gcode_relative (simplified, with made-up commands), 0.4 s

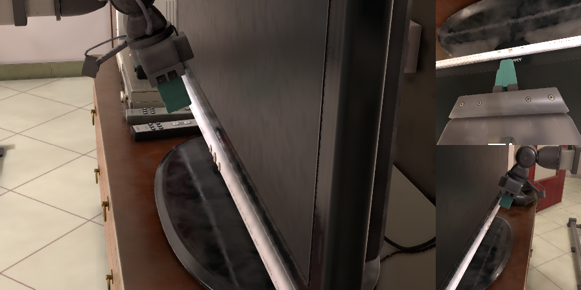R 559 10 199, 35 0 -94, 0 100 0, 0. Camera 412 -1011 574, 19 90 -40, 98 -20 1

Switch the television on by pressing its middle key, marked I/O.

G91 G1 X0.2 Y0.0 Z-39.6
